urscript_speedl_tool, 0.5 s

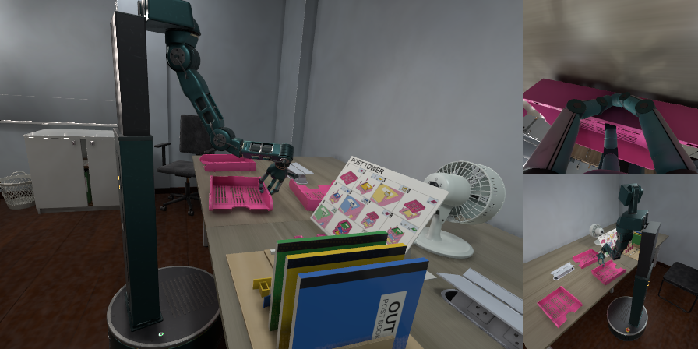R 53 413 1179, -35 91 20, -33 8 -94, 5, tips 0 -4 150, 7 4 152, -18 10 153. Base. Camera 1211, 2 27 96, 100 -7 0

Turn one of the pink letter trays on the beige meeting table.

speedl(in_tool([0.009, 0.001, 0.019, -0.01, 0.00, -0.01]), a=5)
rq_move(204)
set_thumb([0.000, 0.000, 0.000])
set_index([0.000, 0.000, 0.000])
set_middle([0.000, 0.000, 0.000])
set_base([0.000, 0.000, 0.000])
